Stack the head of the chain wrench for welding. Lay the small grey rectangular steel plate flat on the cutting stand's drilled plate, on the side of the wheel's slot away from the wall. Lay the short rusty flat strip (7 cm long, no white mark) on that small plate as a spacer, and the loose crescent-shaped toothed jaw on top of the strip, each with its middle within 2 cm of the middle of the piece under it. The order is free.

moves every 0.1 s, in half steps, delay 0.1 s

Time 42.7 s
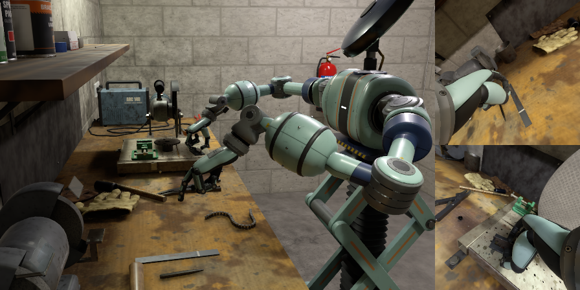C515 R478616652507598481408499462009t517530607i519562609m507545562r490543556e571559712 L492597483497600500599503517000t533422595i528391621m505460564r490463559e588573444

R504498500t500498500i500502500
Rt500496500i500504500
Rt499494500i499508500m500499503r500499503
Rt500496500i499506500m500498507r500499505
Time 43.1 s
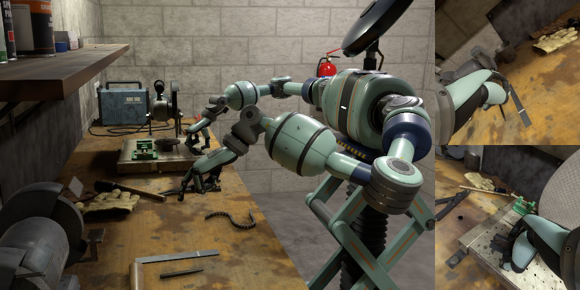C515 R478616652507598481408499462013t517527607i519564609m507545562r490543556e571559712 L492597483497600500599503517000t533422595i528391621m505460564r490463559e588573444

Rt500499499i499503499m500499508r500499505
Rt500501500m500499507r500499505
R502496500t500499500i499501499m500500505r500499505
R504486500t500495500i499505500r500499504
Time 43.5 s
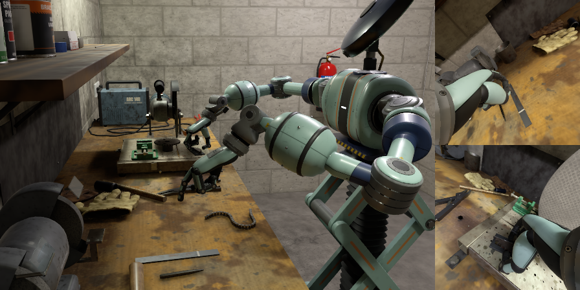C515 R478616652507598481408499462018t517524606i518570608m507543570r490542561e571559712 L492597483497600500599503517000t533422595i528391621m505460564r490463559e588573444

R504472500t499492501i499508500m499500502r500499503
R504454502t498490505i498510505
R506440503t498490509i498510509
R522438518
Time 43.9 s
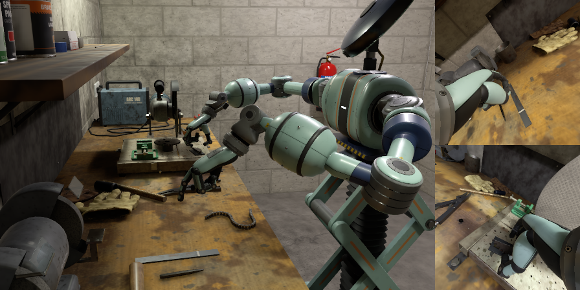C515 R478609652507598481408499462032t516515610i516579611m506543574r490540566e572558712 L492597483497600500599503517000t533422595i528391621m505460564r490463559e588573444

R538438534t499496504
R556446550t499499501
R563454557t501500500
R560464554t501500500
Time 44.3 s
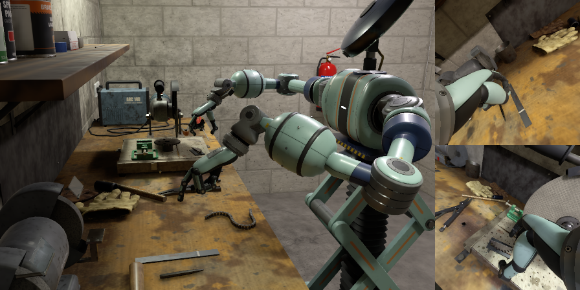C515 R485598658507598481408499462040t514509616i515584617m506543574r490540566e580556715 L492597483497600500599503517000t533422595i528391621m505460564r490463559e588573444

R551472544
R538478534
R527484523e500506502
R514492513e486506500
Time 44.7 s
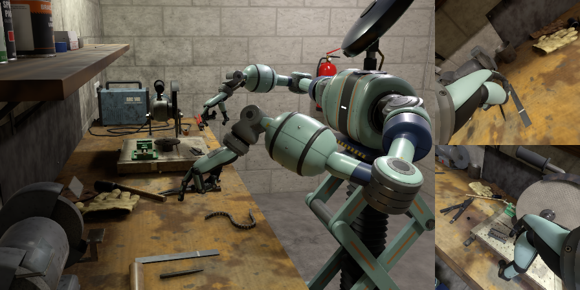C515 R496592668506598481408499462040t515509616i515584617m506543574r490540566e593555719 L492597483497600500599503517000t533422595i528391621m505460564r490463559e588573444

Re476504499
L502496500
hold
hold
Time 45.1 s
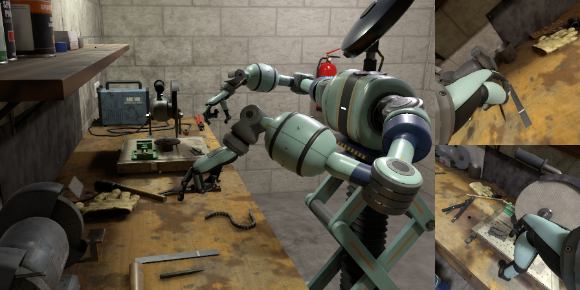C515 R497591670507598481408499461040t515509616i515584617m506543574r490540566e594556719 L492597483497600500599503517000t533422595i528391621m505460564r490463559e588574444

R504498500
hold
hold
hold
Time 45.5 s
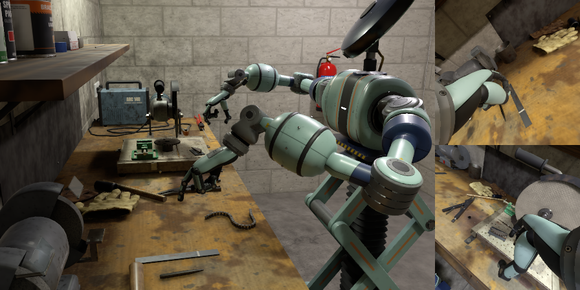C515 R497591669507598482408499461040t515509616i515584617m506543574r490540566e594556719 L492597483497600500599503517000t533422595i528391621m505460564r490463559e588574444

hold
hold
hold
hold
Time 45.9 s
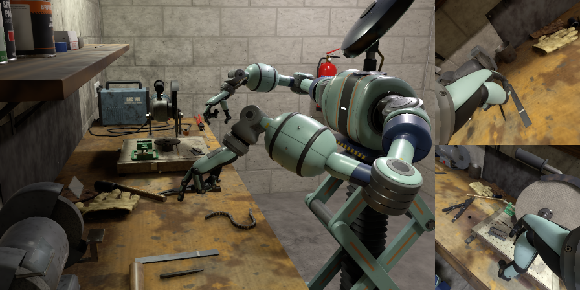C515 R497591669507598482408499461040t515509616i515584617m506543574r490540566e594556719 L492597483497600500599503517000t533422595i528391621m505460564r490463559e588574444

done
